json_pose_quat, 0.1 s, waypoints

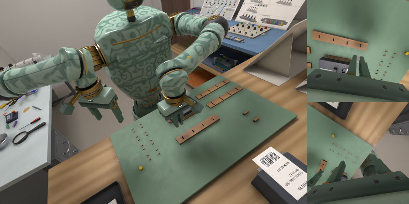R 427 -278 181, -1 0 -100, -71 -70 1, 78. L 530 -70 91, 1 0 -100, -1 -100 0, 10. Base. Camera 822 -239 533, -69 23 -68, 48 86 -20
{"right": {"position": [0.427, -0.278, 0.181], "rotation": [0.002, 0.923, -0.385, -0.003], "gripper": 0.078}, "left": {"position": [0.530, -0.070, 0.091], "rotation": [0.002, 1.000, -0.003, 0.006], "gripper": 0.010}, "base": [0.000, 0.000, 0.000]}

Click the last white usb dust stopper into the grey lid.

{"right": {"position": [0.426, -0.277, 0.180]}, "left": {"position": [0.426, -0.052, 0.095], "rotation": [0.000, 1.000, 0.001, 0.001], "gripper": 0.000}}
